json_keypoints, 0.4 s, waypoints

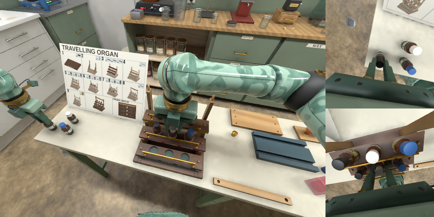R 399 -35 148, -2 0 -100, -22 -98 0, 28. L 488 505 64, 0 0 -100, -22 -98 0, 20. Base. Head 0 50. Camera 173 0 518, 64 0 -77, 0 -100 0
{"right": {"points": [400.7, -35.0, 268.2, 403.8, -11.2, 148.1, 393.4, -58.2, 148.2]}, "left": {"points": [487.4, 504.9, 183.6, 483.5, 485.6, 63.5, 492.4, 525.0, 63.7]}, "base": [0.0, 0.0, 0.000], "head": [0.000, 0.871]}

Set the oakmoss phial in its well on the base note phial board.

{"right": {"points": [399.5, -62.7, 321.2, 404.7, -35.9, 201.3, 399.2, -88.8, 201.1]}, "left": {"points": [487.4, 505.0, 183.5, 485.3, 495.0, 63.5, 490.0, 515.7, 63.6]}, "base": [-0.1, -0.2, 0.000]}
